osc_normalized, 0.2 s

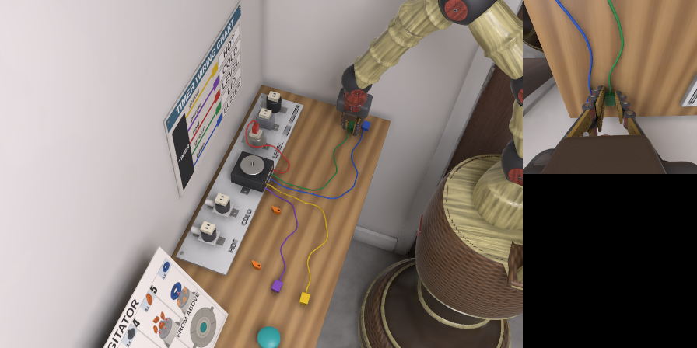R 457 -252 25, -2 -26 -97, 100 -7 0, 21. Camera 416 908 1385, 15 -55 -82, -96 -27 0

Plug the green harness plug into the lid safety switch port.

[0.028, 0.022, 0.108, 0.005, -0.007, 0.002, 1.00]
